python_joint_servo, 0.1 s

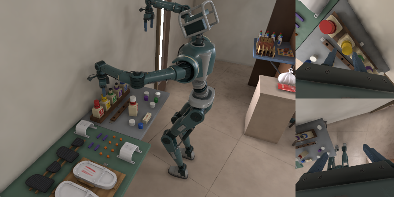R joints 141 27 -128 64 -46 102 -154, 505 -237 463, 0 0 -100, 0 -100 0, 110. L joints 90 52 -89 66 -91 90 -128, 556 404 174, 1 0 -100, 61 -79 1, 48. Torso joints 408. Base. Camera -225 1368 985, 34 -74 -58, -91 -42 1
right.servo_j([2.462, 0.464, -2.235, 1.117, -0.810, 1.775, -2.680])
right.gripper.move(0.110)
left.servo_j([1.563, 0.902, -1.560, 1.157, -1.581, 1.563, -2.229])
left.gripper.move(0.048)
torso.move(0.408)
base.move(0.000, 0.000, 0.000)

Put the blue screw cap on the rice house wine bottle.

right.servo_j([2.462, 0.464, -2.235, 1.118, -0.810, 1.775, -2.679])
left.servo_j([1.575, 1.026, -1.550, 1.354, -1.581, 1.586, -1.886])
